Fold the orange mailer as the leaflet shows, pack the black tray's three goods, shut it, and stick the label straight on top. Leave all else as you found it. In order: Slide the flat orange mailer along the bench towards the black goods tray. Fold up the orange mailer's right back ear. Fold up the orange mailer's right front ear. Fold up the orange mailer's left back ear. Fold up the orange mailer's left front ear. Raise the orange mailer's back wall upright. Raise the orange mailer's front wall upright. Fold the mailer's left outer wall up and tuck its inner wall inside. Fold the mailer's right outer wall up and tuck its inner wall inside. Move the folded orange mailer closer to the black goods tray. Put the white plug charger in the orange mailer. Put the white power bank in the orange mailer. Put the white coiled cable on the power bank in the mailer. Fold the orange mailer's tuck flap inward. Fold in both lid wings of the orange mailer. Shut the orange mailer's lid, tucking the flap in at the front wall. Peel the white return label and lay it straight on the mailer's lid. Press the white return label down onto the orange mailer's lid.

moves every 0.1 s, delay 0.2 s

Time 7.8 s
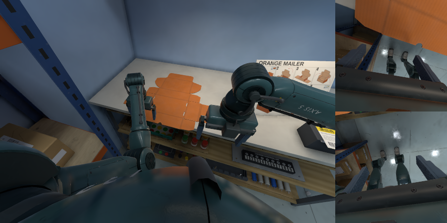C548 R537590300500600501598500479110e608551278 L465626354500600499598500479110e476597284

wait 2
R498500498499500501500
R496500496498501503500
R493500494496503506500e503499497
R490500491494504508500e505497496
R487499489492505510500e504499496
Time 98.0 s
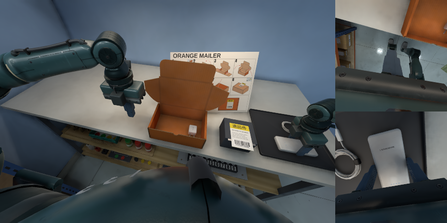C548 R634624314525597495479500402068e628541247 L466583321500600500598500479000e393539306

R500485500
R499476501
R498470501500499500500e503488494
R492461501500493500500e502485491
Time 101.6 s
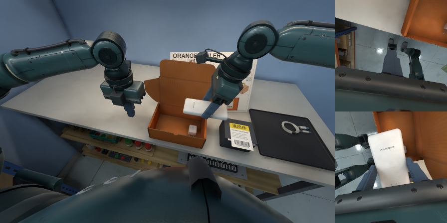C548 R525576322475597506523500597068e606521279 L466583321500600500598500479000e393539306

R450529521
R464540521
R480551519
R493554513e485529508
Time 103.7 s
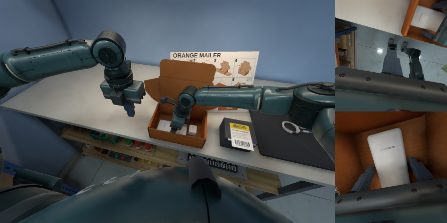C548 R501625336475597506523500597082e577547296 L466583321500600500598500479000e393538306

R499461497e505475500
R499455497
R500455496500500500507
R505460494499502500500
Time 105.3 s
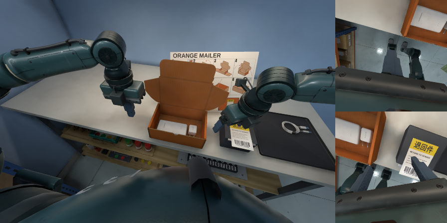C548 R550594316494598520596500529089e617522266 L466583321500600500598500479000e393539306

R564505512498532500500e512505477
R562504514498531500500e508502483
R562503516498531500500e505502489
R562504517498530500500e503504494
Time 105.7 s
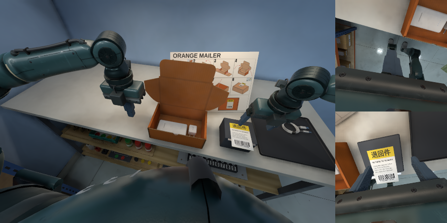C548 R578596320503598518598501480089e625526253 L466583321500600500598500479000e393539306

R562505517498530500500e501504499
R561505517499530500500e499504504
R560506517499530500500e497504508
R560509517499528500500e494505515
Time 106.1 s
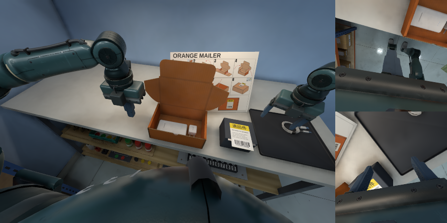C548 R608598328509599512576500435089e626527250 L466583321500600500598500479000e393539306

R560512518499524500500
R557519517500515500500
R551525516501507500500
R535527511501502499500
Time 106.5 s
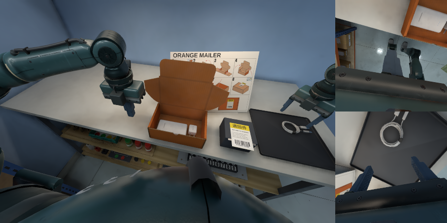C548 R633601335512599506546500411089e624530256 L466582321500600500598500479000e393538306

R518524507
R505514503
R501505501
hold
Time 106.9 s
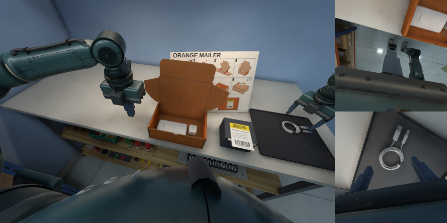C548 R646612339512599506542500409089e620537264 L466582321500600500598500479000e393538306

hold
R498511499500500500496
R497521498
R498526498
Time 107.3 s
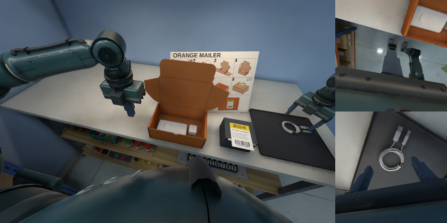C548 R646612339513599506543500410089e620538265 L466582321500600500598500479000e393538306

R500523499
R500517500
R500511500500500500476
hold
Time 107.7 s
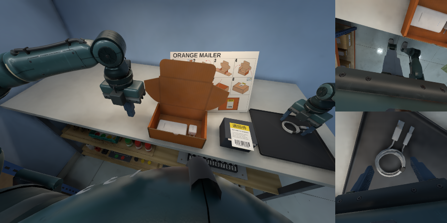C548 R645623338512599506543500410085e619543266 L466582321500600500598500479000e393538306

R500501501
hold
R500499500
R500493500e500491499
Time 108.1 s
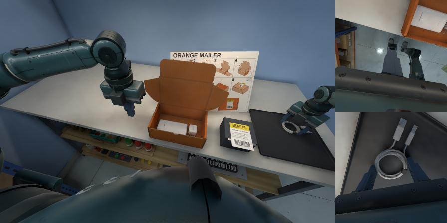C548 R645625338512599506543500410069e619544266 L466582321500600500598500479000e393538306

R500485500e502488498
R500477500500500500490
R498472499500498500500
R493461496500491500500
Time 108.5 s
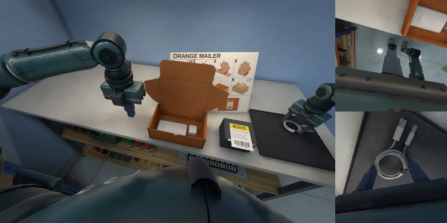C548 R645621338512599506543500410069e619542266 L466583321500600500598500479000e393539306

R485454493500482500500
R476458488500470500500
R469467484500461501500e513482470
R465474481500456501500
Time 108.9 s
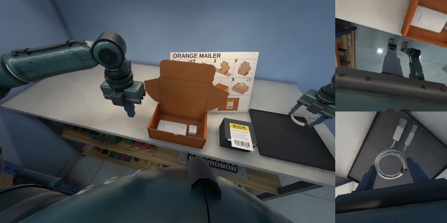C548 R641604336512599509559500419069e623535259 L466583321500600500598500479000e393539306

R462478480499455501500
R460480480499456501500
R460482480500456501500
R460482479500455501500
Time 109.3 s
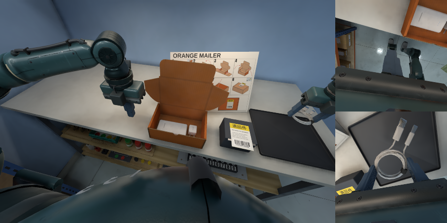C548 R626593328505599513595500469069e628529247 L466583321500600500598500479000e393539306

R460482478500455501500e503496485
R459481478500456501500
R460481478500456501500
R461481478500456500500
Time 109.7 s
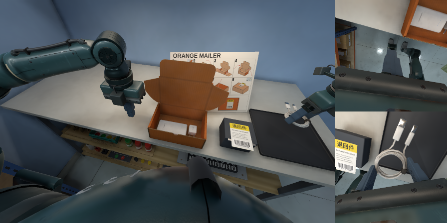C548 R609585319496599514594500533069e630529238 L466583321500600500598500479000e393539306

R460481478500456501500
R460481478500456501500e499494501
R463482479500458501500e498492504
R470485482499469500500e498492505
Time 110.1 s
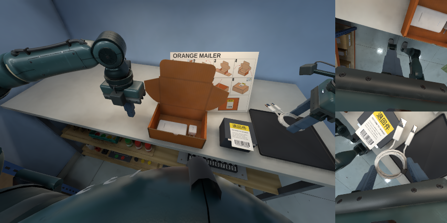C548 R593577309489599508556500583069e631528236 L466583321500600500598500479000e393539306

R479489487499483500500
R489495494500494500500
hold
R500500500
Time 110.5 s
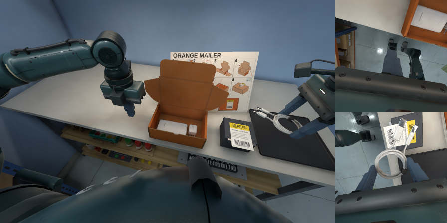C548 R582571302487599503521500598069e630525237 L466583321500600500598500479000e393539306

hold
R500500500
B498505499
B496513497
B493522495
B492526494
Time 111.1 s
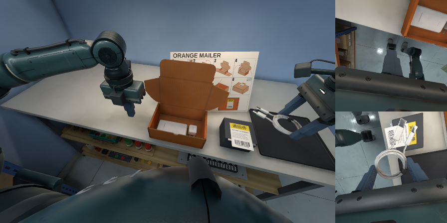C548 R581571302487599503521500598069e629525237 L466583321500600500598500479000e393538306

B492524494
B494518495
B497509498
hold
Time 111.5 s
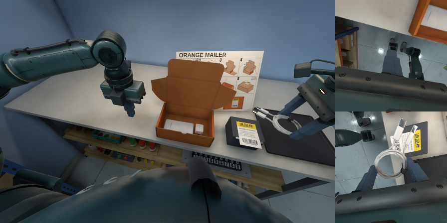C548 R581571302487599503521500598069e630525237 L466583321500600500598500479000e394539306

hold
hold
hold
hold
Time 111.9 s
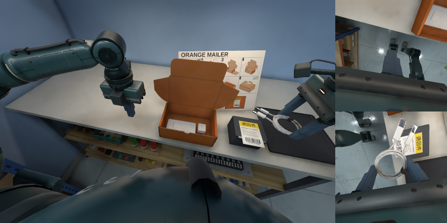C548 R581572302487599503521500598069e630525237 L466583321500600500598500479000e393539306

hold
R487502506
R472504512
R458506518
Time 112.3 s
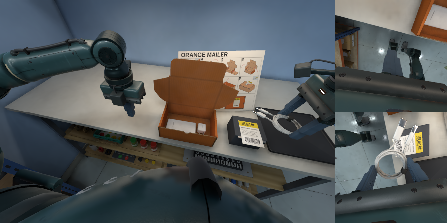C548 R581572302487599503521500598069e630525237 L466583321500600500598500479000e393539306

R450508522e481486545
R446509524
R446508524
R445508524
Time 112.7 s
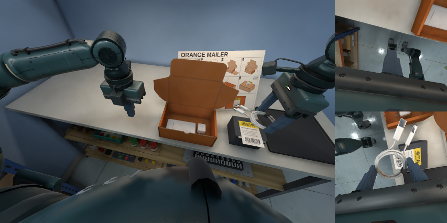C548 R565574309487599503521500598069e624520252 L466583321500600500598500479000e393539306

R445508523e462494546
R446509524e458495543
R447511524e456499540
R449517525
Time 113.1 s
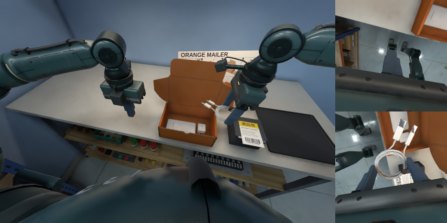C548 R542578319487599503521500598069e610517272 L466583321500600500598500479000e393539306

R454524525
R467537524
R481548521e473524519
R493551514
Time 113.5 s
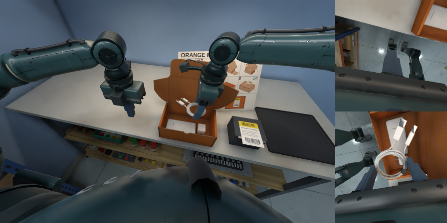C548 R520585328486599502521500598069e592520288 L466583321500600500598500479000e393539306

R500548508501500499500
R502544504
R502539503
R502531502
